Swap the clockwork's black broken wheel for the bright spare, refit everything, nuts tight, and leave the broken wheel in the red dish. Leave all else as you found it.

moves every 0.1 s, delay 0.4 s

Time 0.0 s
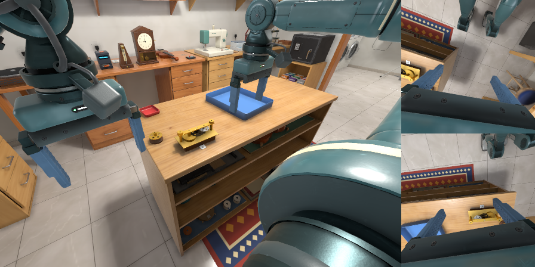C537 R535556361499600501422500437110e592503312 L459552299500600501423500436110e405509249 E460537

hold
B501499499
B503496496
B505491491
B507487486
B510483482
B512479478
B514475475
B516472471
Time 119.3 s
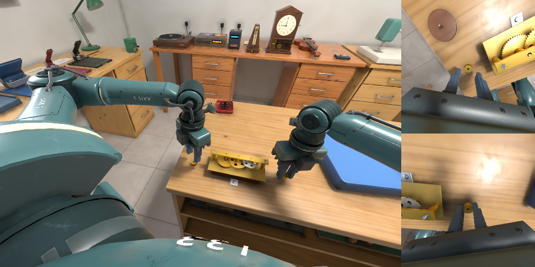C542 R563597320501600500600499509021e600542255 L494602337500600500558500419034e419545336 E538542

R470500507
R480501504500498500500
R491501502
hold
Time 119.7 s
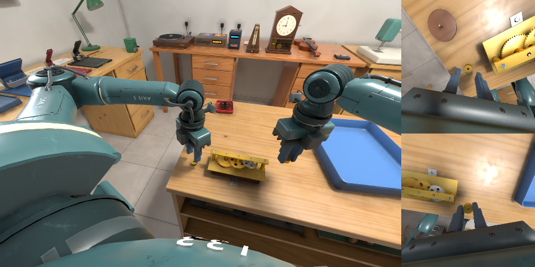C542 R553587322501600499598499519021e593537260 L494603337500600500558500419034e419545336 E538542

hold
hold
hold
hold
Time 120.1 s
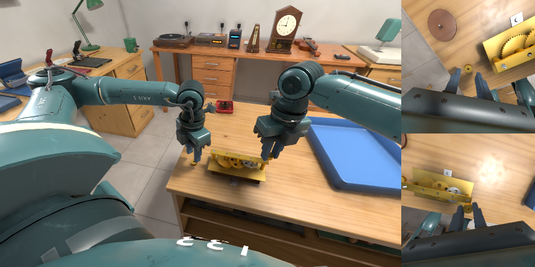C542 R548587324501600499598499521021e590537262 L494603337500600500558500419034e419545336 E538542

hold
R500501500
R500503501
R500504502
R499504502
R499505502
R500505502
R500504502
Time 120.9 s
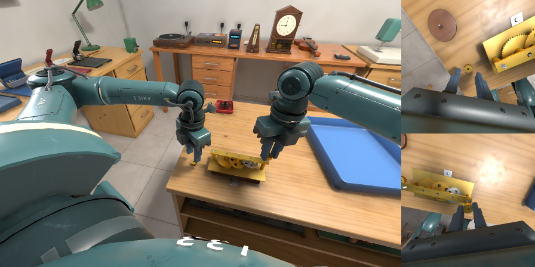C542 R548588324501600499598499521021e590537263 L494603337500600500558500419034e419545336 E538542

R500504501
R500504501
R500505500
R499505500
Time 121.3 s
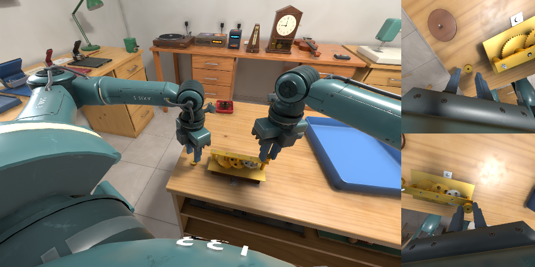C542 R547590325501600499598499521021e589539263 L494603337500600500558500419034e419545336 E538542

R500505500
R500500500
hold
hold
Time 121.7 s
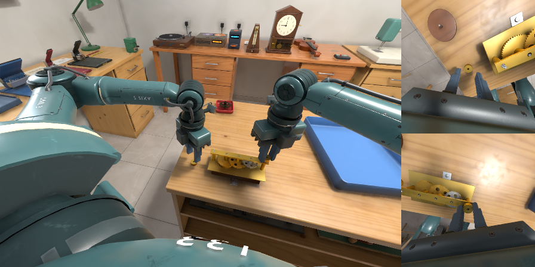C542 R547592325501600499598499521021e589540263 L494603337500600500558500419034e419545336 E538542

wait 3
R500500500500504500500 L500500500500498500500
R500500500500523500500 L500500500500489500500
R500500500500544499500 L500500500500480500500
R500500500500553499500 L500500500500475500500
R500500500500555499500e501499500 L500500500500474500500
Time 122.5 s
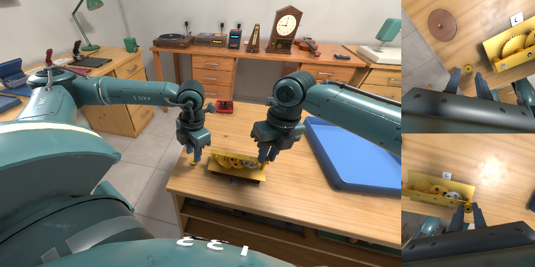C542 R547592325501600499598499518021e589540263 L494603337500600500559500419034e419545336 E538542

R500500500500555499500 L500500500500474500500
R500500500500555499500e500498501 L500500500500474500500
R500500500500555499500 L500500500500475501500
R500500500500556499500 L500500500500475501500
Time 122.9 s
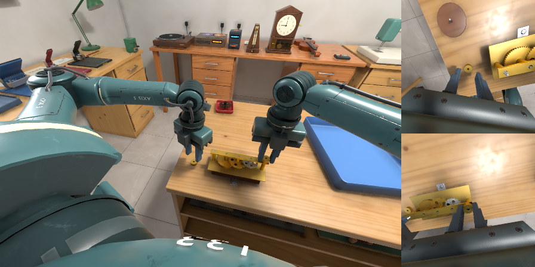C542 R547592325501600499585499448021e589541263 L494603337500600500583500444034e419545336 E538542

R500500500500556499500e500499501 L500500500500474500500
R500500500500555499500 L500500500500474500500
R500500500500555499500 L500500500500474500500
R500500500500555500500e501499500 L500500500500475500500
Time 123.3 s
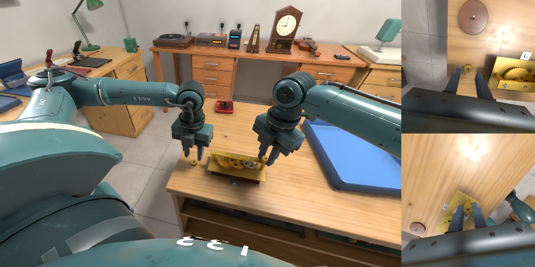C542 R547592325501600500519500402021e589541263 L494603337500600500598500480034e419545336 E538542

R500500500500556500500 L500500500500475500500
R500500500500556499500 L500500500500474501500
R500500500500555499500e501500500 L500500500500474501500
R500500500501555499500 L500500500501475500500
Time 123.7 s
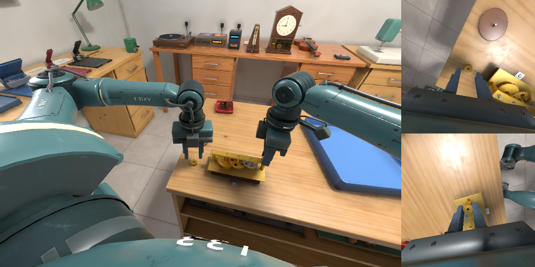C542 R547592325501600499449500414021e589540263 L494603337500600500599500514034e419546336 E538542

R500500499501556499500e502499499 L500500500501475500500
R500500499500556500500 L500500500500474500500
R500500499500555500500e501499500 L500500500500474500500
R500500500500555499500 L500500500500476500500
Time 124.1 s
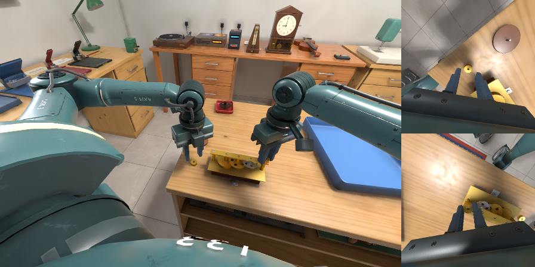C542 R547592325501600500400501491021e589540263 L494603337500600500584500555034e419546336 E538542

R500500500500555500500 L500500500500485500500
R500500500500556500500e501499500
R500500500500556500500
R500500500500555500500
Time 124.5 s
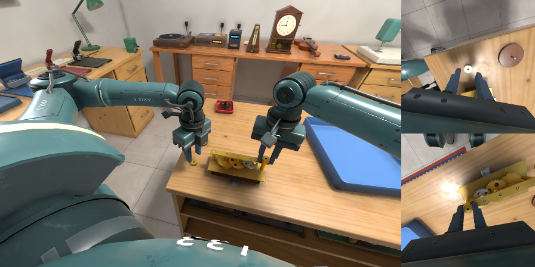C542 R547593325501600500420501560021e589540263 L494603337500600500560500580034e419546336 E538542

R500500500500555499500e500499501
R500500500500552499500
R500500500500532500500
R500500500500511500500
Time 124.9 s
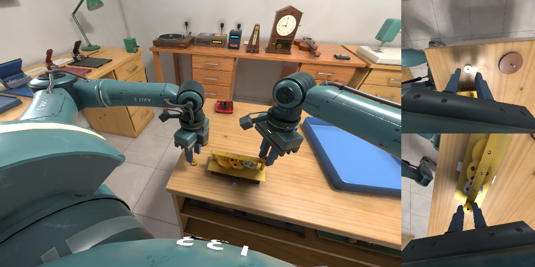C542 R547593325501600500501500600021e589541263 L494603338500600500553500585034e419546336 E538542

R500500500500502500500
hold
R500500500500496500510
R500500500500477500507
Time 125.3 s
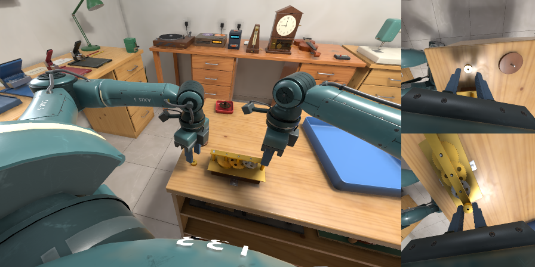C542 R547593325501600500549500587021e589541263 L494603338500600500553500585034e419546336 E538542

R500500500500456500500e501498500
R500500500500447501500
R500500500500445501500
R500500500500445500500e500499501
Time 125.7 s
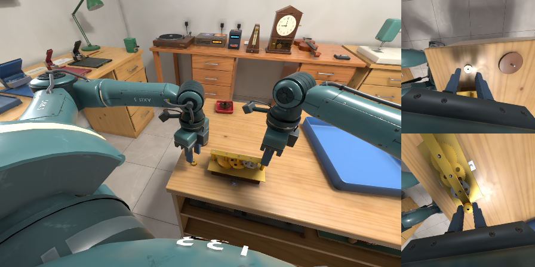C542 R547593325501600500536500593029e589541263 L494603338500600500553500585034e419546336 E538542

R500500500500445500500
R500500500500444500500
R500500500499444500500
R500500500499445500500e500498501
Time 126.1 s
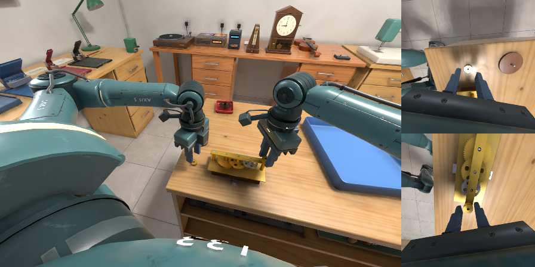C542 R547593325501600500456500590028e589541263 L494603338500600500553500585034e419546336 E538542

R500500500500445501500
R500500500500445501500
R500500500500444500500e500500501
R500500500500444500500 Le501496501
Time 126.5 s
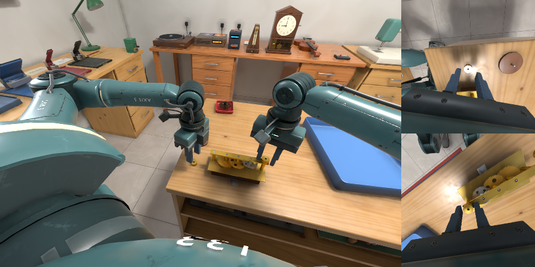C542 R547593325501600500407501538028e589541263 L494603338500600500553500585034e419546336 E538542

R500500500500445501500e500499501
R500500500500445501500
R500500500500445500500
R500501500500445500500e499500502
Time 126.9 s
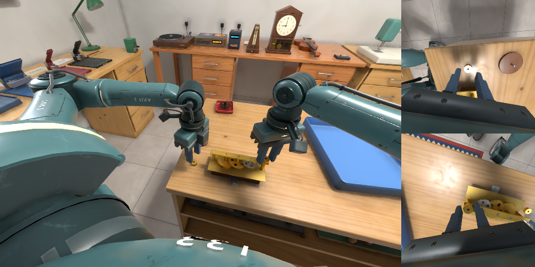C542 R547592325501600500415501447028e589540263 L494602338500600500553500585034e419545336 E538542

R500500500500444500500
R500499500500444500500
R500500500500445500500e500499501
R500500500500445501500
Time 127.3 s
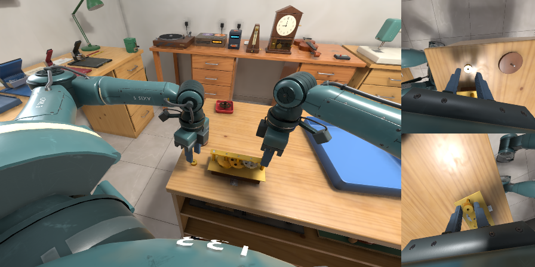C542 R547592325501600500482500402028e589540263 L494603338500600500553500585034e419544336 E538542

R500500500500444501500
R500500500500445500500e500499501
R500500500500445500500
R500500500500444500500
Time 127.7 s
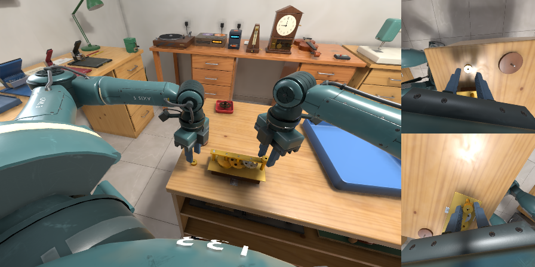C542 R547592325501600500561499421028e589540263 L494603338500600500553500585034e419544336 E538542

R500500500500448500484e500500501
R500500500500469500500
R500500500500493500500
R500500500500522500500
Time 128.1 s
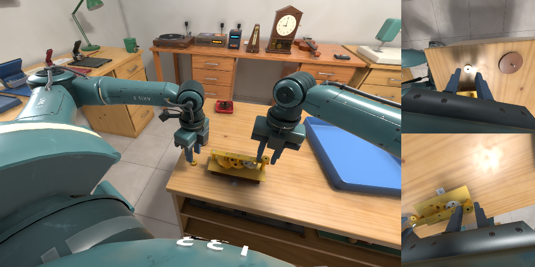C542 R547593325501600500600499492028e589541263 L494603338500600500553500585034e419544336 E538542

R500500500500545500500e500499501
R500500500500554500500
R500500500500555500500
R500500500500555499500e500499501
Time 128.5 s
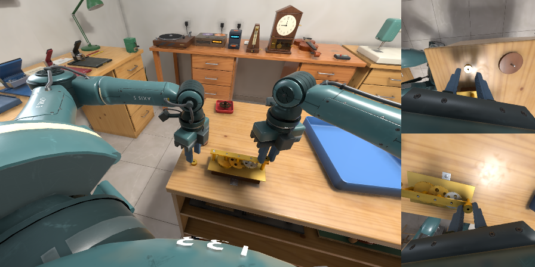C542 R547592325501600500600499506021e589541263 L494603338500600500553500585034e419544336 E538542

R500500500500555499500
R500500500500555499500e500499501
R500500500500556500500
R500500500500556499500e500499501
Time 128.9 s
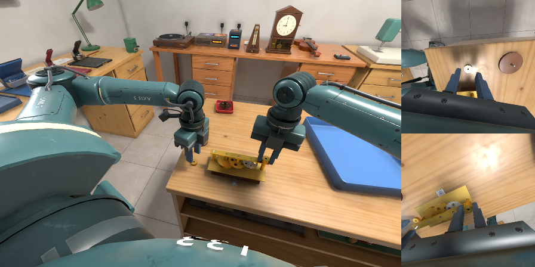C542 R547592325501600500572499431021e589541263 L494603338500600500553500585034e419544336 E538542

R500500500500555499500
R500500500500555500500e501499500
R500500500500555500500
R500500500500555499500
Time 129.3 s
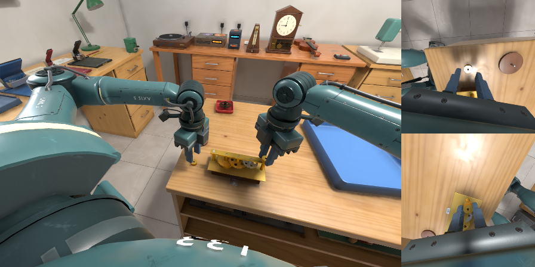C542 R547592325501600500507500400021e589540263 L494603338500600500553500585034e419544336 E538542

R500500500500556499500e500499501
R500500500500556500500
R500500500500555500500
R500500500500555499500e501499500
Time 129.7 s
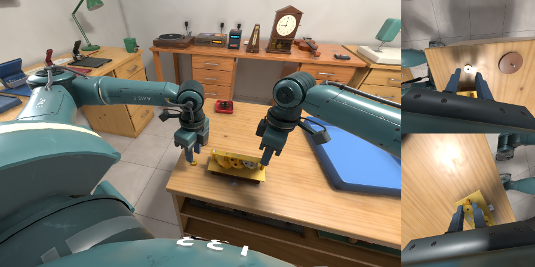C542 R547592325501600500431500427021e589541263 L494603338500600500553500585034e419544336 E538542

R500500500500555499500
R500500500500555499500
R500500500500555499500e501498500
R500500500500556499500 Le501502500
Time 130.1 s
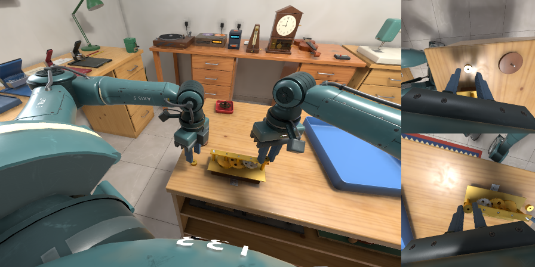C542 R547593325501600499401501513021e589541263 L494603338500600500553500585034e419544336 E538542

R500500500500556499500
R500500500500555499500
R500500500500555499500e500499501
R500500500500555499500
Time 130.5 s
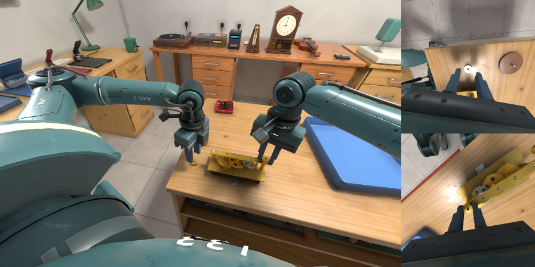C542 R547593325501600500434501575021e589540263 L494603338500600500553500585034e419545336 E538542

R500500500500552499500e500498501
R500500500500532500500
R500500500500511500500
hold
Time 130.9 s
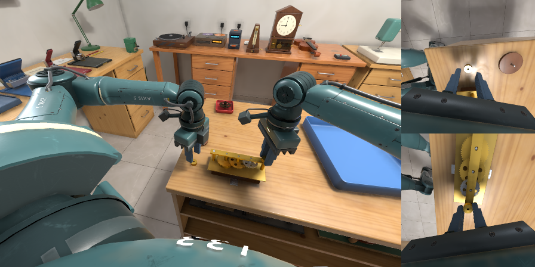C542 R547593325501600499522500598021e589540263 L494603338500600500553500585034e419545336 E538542

hold
R500500500500477500510
R500500500500454500507
R500500500500445501500e501499500
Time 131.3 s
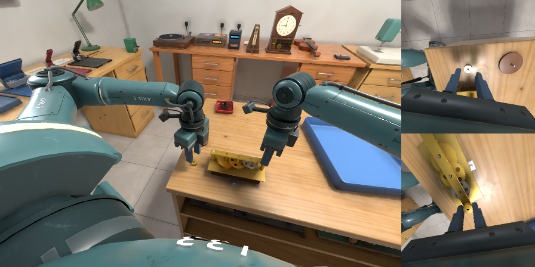C542 R547593325501600499549500587021e589540263 L494603338500600500553500585034e419545336 E538542

R500500500500445501500
R500500500500445500500
R500500500500444500500
R500500500500444501500e501498500
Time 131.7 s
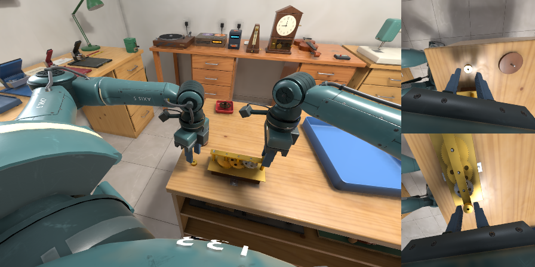C542 R547593325501600499507500600028e589541263 L494603338500600500553500585034e419545336 E538542

R500500500500445501500
R500500500500445500500
R500500500500445500500
R500500500500445500500e500499501
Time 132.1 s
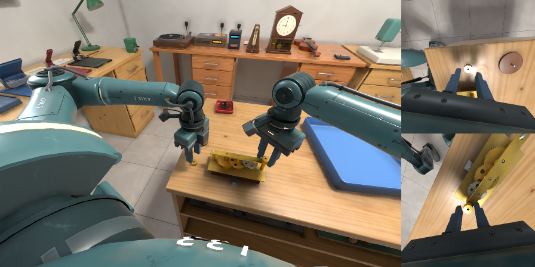C542 R547593325501600500423501564028e589541263 L494603338500600500553500585034e419545336 E538542

R500500500500444500500
R500500500500444500500
R500500500499445500500e500499500
R500500500499445500500
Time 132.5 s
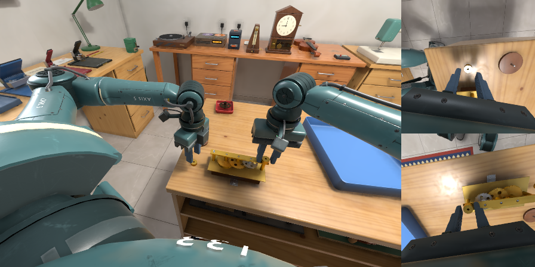C542 R547593325501600500401501487028e589541263 L494603338500600500553500585034e419545336 E538542

R500500500500445501500
R500500500500445501500e502500499
R500500500500444500500
R500500500500444500500
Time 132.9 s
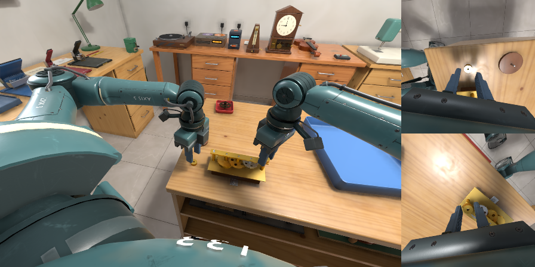C542 R547593325501600500435500424028e589540263 L494603338500600500553500585034e419545336 E538542

R500500500500445501500e501499500
R500500500500445501500
R500500500500445500500
R500500500500444500500e500499501
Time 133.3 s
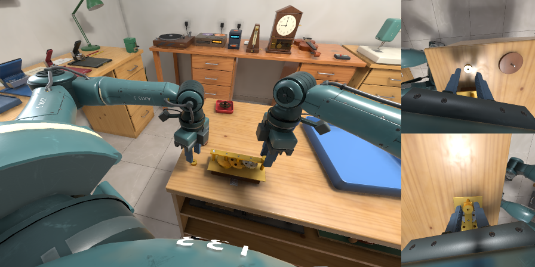C542 R547593325501600500524499403028e589541263 L494603338500600500553500585034e419545336 E538542

R500500500500444500500
R500500500500445500500
R500500500500449501484
R500500500500468501500
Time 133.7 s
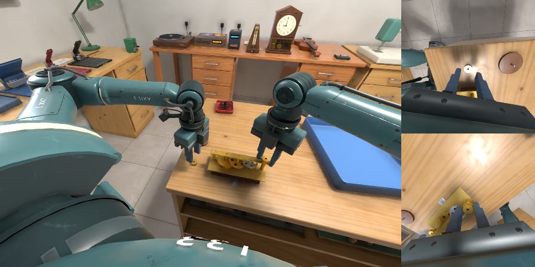C542 R547593325501600500582499443028e589540263 L494603338500600500553500585034e419545336 E538542

R500500500500493500500e500497501
R500500500500522500500
R500500500500544500500
R500500500500554499500e500500500
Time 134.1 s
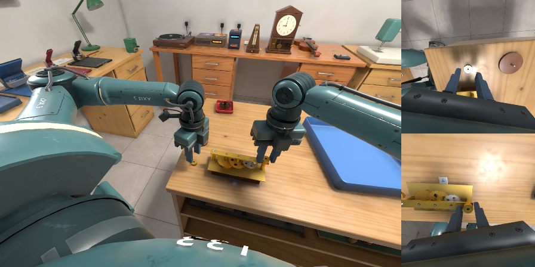C542 R547593325501600500598499519021e589541263 L494603338500600500553500585034e419545336 E538542

R500500500500556499500
R500500500500555499500e500499500
R500500500500555499500
R500500500500555499500e500499500
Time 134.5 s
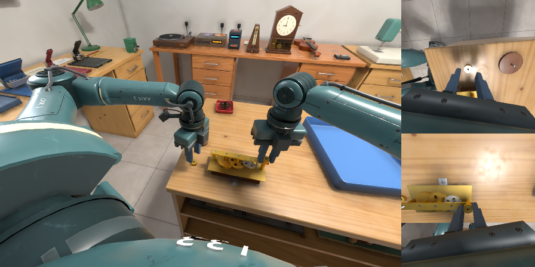C542 R547593325500600500597500476021e589541263 L494603338500600500553500585034e419545336 E538542

R501500500500555499500
R501500500500556500500e500498501
R501500500500556500500
R501500500500555499500
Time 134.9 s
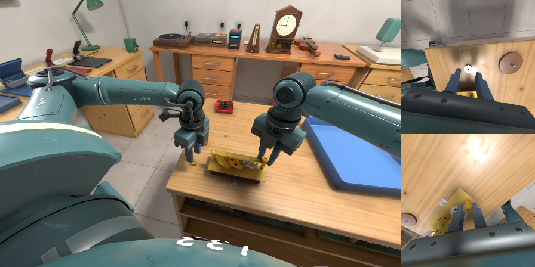C542 R547593325501600500538500408021e589541263 L494603338500600500553500585034e419545336 E538542

R501500500500555499500e500500500
R500500500500556500500
R500500499500556500500e501499500
R500500499500555500500
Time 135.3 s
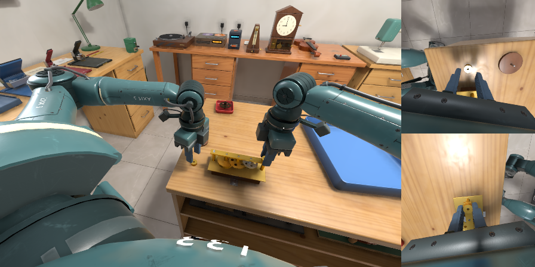C542 R547593325501600500467500406021e589541263 L494603338500600500553500585034e419545336 E538542

R500500499500555499500
R500500499500555499500e500499501
R500500499500555500500
R500500499500555500500
